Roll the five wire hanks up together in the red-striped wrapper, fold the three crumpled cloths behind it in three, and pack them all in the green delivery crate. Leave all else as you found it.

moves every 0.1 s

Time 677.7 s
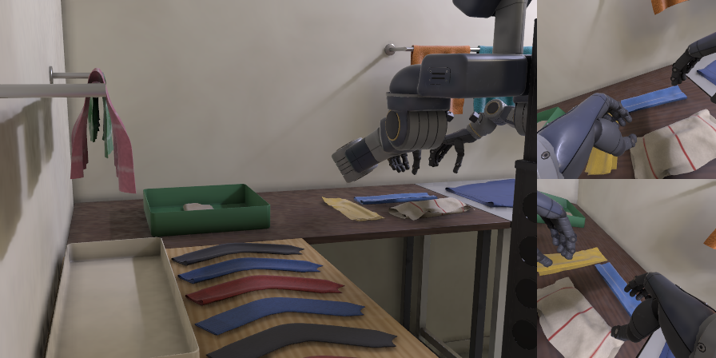C511 R645581733474596494429486569077t515501625i521594626m504592626r487591622l472594607e721550657 L609578707519594527546516412023t515472624i521435625m504434625r488434622l472432609e555559622

R496501489501506496500t500483498m500519499r500518499l500514494 L476494489500509499500e470506486
R495501490501506496500i500508498m500510499r500510499 L475495488500509499500e471505485
R494502489501506497500t500496499r500505499 L475495488501509498500e473506483
R495501489501506497500r500503500 L475495489501508498500
R495501489501506497500e504491498 L475495489500508498500
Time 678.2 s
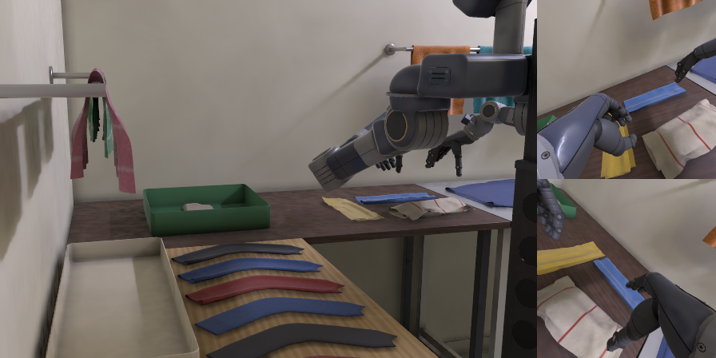C511 R643582728480598498436489576096t515488623i521602626m504606625r487607621l472604603e724548655 L596575701526593525531516406023t515472624i521435625m504434625r488434622l472432609e540562613

R493503489500506496500e503488501 L477496490500508498500
R490505488500506496500 L479497490500507499500
R489506488500506496500 L480497491499507499500
R489506488500506496500 L481497491499507498500
R489506488500506495500 L481497491500507498500
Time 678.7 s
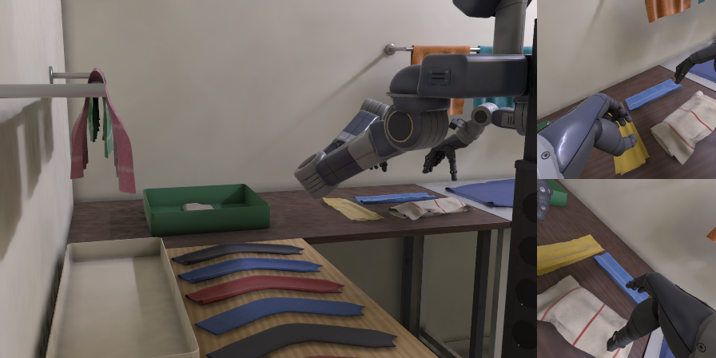C511 R638586722487599500445493583096t515488623i521601626m504606625r487607622l472604603e724543656 L585574696532593520519515403023t515472624i521435625m504434625r488434622l472432609e531565604

R489506488500506495500 L480497490500506499500
R490505488500506496500 L480497490500506499500e487500486
R490506487500506496500 L480498491500507499500
R489506488500506495500 L480498491500507498500
R489506489500506496500 L482497492499506498500
